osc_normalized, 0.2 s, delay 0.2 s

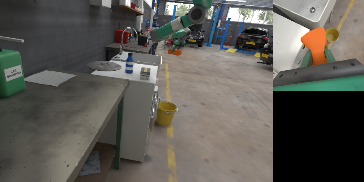R 164 -436 1049, 35 -29 -89, -65 -76 0, 37. Base. Camera -32 1350 1298, 28 -88 -38, -94 -33 9

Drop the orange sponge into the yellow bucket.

[0.000, 0.000, 0.000, 0.000, 0.000, 0.000, 0.34, 0.083, -0.382, -0.029]
